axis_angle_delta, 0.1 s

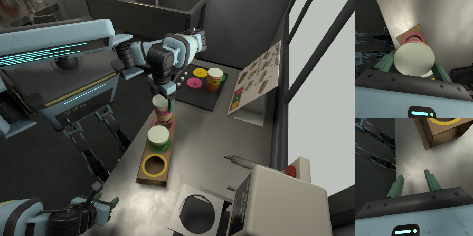R 508 -144 72, -31 49 -82, 84 54 0, 55. L 380 222 202, 0 1 -100, 100 0 0, 89. Base. Camera 801 -117 751, -45 46 -77, 69 73 3

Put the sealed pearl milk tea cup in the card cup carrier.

right position: 0.0 0.0 0.0
left position: -0.1 -0.5 -1.2; rotation: -0.93 0.17 0.34 0.2; gripper: 7.9
base: 0.0 0.0 0.0
